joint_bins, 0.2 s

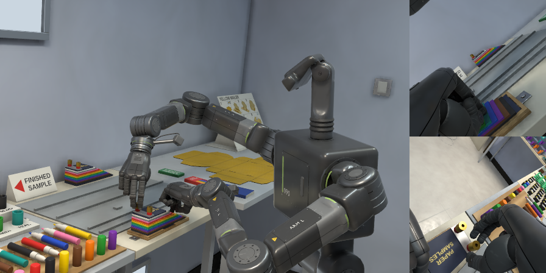R joints 119 48 -111 101 118 -48 -24, 500 -133 91, 0 1 -100, 38 92 0, 21, tips 15 29 124, 24 65 125, 6 65 125, -10 40 66, -21 40 59. L joints 67 12 -79 115 21 -48 46, 385 -204 42, 24 -48 -84, -38 75 -54, 0, tips 21 -43 80, 18 -43 123, 6 -44 75, -10 -40 66, -22 -39 60. Torso joints 212. Base. Camera 788 1195 556, -32 -93 -19, -95 31 10

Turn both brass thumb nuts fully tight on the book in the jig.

127 127 128 128 128 128 128 55 128 128 128 128 128 128 128 128 128 128 128 128 128 128 128 128 128 128 128 128 128 128 0 128 128 128 127 126 128 128 128 128 128 128 128 128 128 128 128 128 128 128
